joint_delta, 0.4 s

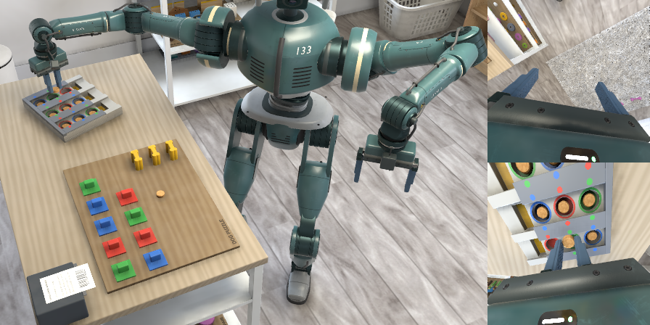R joints 112 117 -101 69 -102 95 -107, 121 -748 931, -1 1 -100, 86 -51 -1, 23. L joints -33 129 36 100 121 -81 30, 441 327 1086, 0 0 -100, 0 100 0, 110. Torso joints 392. Base. Camera 1539 248 2092, -72 -18 -67, -26 97 2

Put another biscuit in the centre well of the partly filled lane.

R502479462426512457459497 B500500500
